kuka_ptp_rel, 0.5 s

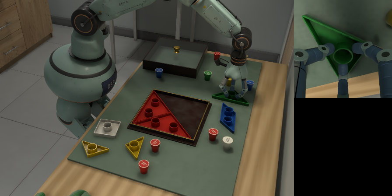R joints -6 48 72 -2 51 -32, 591 64 37, 0 0 -100, 78 62 0, 35, tips 0 -25 146, 22 13 147, -22 13 146. Torso joints 239. Base. Camera 675 -1141 857, -29 75 -59, 93 37 0

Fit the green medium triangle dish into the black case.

PTP_REL {A1 0.02, A2 -0.22, A3 0.34, A4 -0.01, A5 -0.13, A6 0.49}
GRIP(12.8)
SET_thumb({thumb_x 0.0, thumb_y 16.1, thumb_z -6.8})
SET_index({index_x -20.2, index_y -12.4, index_z -10.8})
SET_middle({middle_x 20.3, middle_y -12.2, middle_z -10.8})
